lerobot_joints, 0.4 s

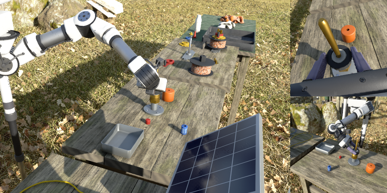R joints -22 117 119 81 100 104 -128, 847 53 110, 13 81 -57, 99 -17 -1, 54. Torso joints 519. Camera 865 -1024 612, -5 89 -45, 99 8 6
{"j1.pos": -22.3, "j2.pos": 117.0, "j3.pos": 118.9, "j4.pos": 81.2, "j5.pos": 99.8, "j6.pos": 104.4, "j7.pos": -128.1, "grip.pos": 49, "t1.pos": 519.0}

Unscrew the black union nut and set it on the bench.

{"j1.pos": -22.9, "j2.pos": 119.4, "j3.pos": 117.6, "j4.pos": 81.0, "j5.pos": 98.9, "j6.pos": 105.1, "j7.pos": -125.6, "grip.pos": 40, "t1.pos": 519.1}
